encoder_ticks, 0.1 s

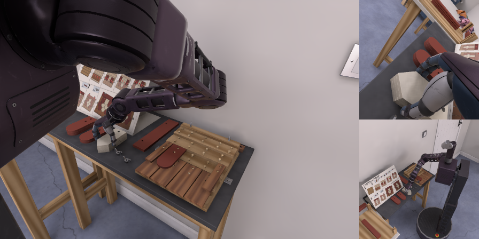R joints 58 27 -100 101 45 -37 17, 390 59 33, 0 0 -100, 32 95 0, 62, tips 12 2 104, 20 76 105, 5 77 105, -8 34 55, -17 33 50. Torso joints 767. Base. Camera -153 -272 475, 86 11 -50, 16 -98 6
2710,2351,909,3197,2563,1622,2240,62,12,2,104,20,76,105,5,77,105,-8,34,55,-17,33,50,767,0,0,2048

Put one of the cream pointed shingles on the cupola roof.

2710,2352,909,3197,2564,1622,2240,50,12,8,104,20,70,105,5,72,105,-8,34,55,-17,33,50,767,0,0,2048
